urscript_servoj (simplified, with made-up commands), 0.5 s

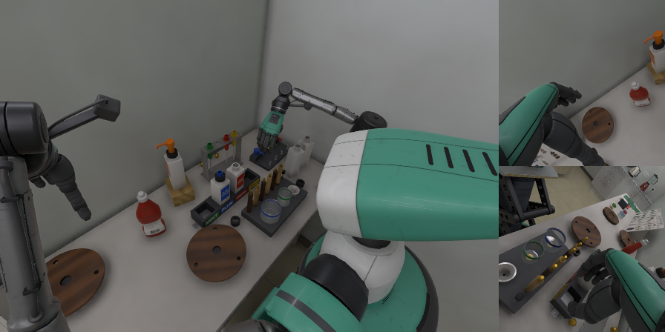R joints 105 63 -85 84 129 -95 -81, 486 -276 223, 2 1 -100, -31 95 1, 44, tips 15 17 125, 21 76 125, 4 76 125, -13 76 122, -27 78 109. L joints 109 58 -40 91 75 -114 23, 481 352 472, 0 -1 -100, -100 0 0, 96, tips 15 12 123, 21 -106 124, 4 -106 125, -13 -107 122, -28 -104 102. Torso joints 206. Base. Camera 97 348 800, 45 -57 -69, -74 -67 7
right: servoj([1.8391, 1.0920, -1.4844, 1.4688, 2.2525, -1.6539, -1.4224])
right: rq_move(139)
right: set_thumb([0.015, 0.017, 0.125])
right: set_index([0.021, 0.076, 0.125])
right: set_middle([0.004, 0.076, 0.125])
right: set_ring([-0.013, 0.076, 0.122])
right: set_little([-0.027, 0.078, 0.109])
left: servoj([1.8990, 1.0142, -0.7054, 1.5816, 1.3073, -1.9983, 0.4050])
left: rq_move(0)
left: set_thumb([0.015, 0.012, 0.123])
left: set_index([0.021, -0.106, 0.124])
left: set_middle([0.004, -0.106, 0.125])
left: set_ring([-0.013, -0.107, 0.122])
left: set_little([-0.028, -0.104, 0.102])
set_torso([0.206])
set_base([0.000, 0.000, 0.0000])

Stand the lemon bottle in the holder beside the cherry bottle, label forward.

right: servoj([1.8430, 1.2313, -1.4900, 1.3432, 2.2060, -1.9310, -1.7556])
right: rq_move(138)
left: servoj([1.8953, 1.0162, -0.7055, 1.5841, 1.3080, -1.9961, 0.4057])
set_base([0.000, 0.000, 0.0001])
